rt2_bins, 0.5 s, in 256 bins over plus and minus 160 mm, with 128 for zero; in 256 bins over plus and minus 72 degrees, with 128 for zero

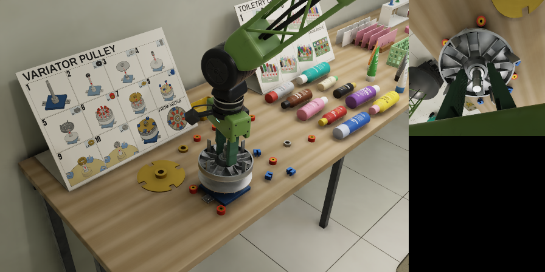R 915 12 894, 0 0 -100, 92 -40 0, 36. Base. Camera 486 640 1495, 50 -64 -58, -79 -62 0

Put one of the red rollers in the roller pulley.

0 128 128 127 128 128 128 155 128 128 128
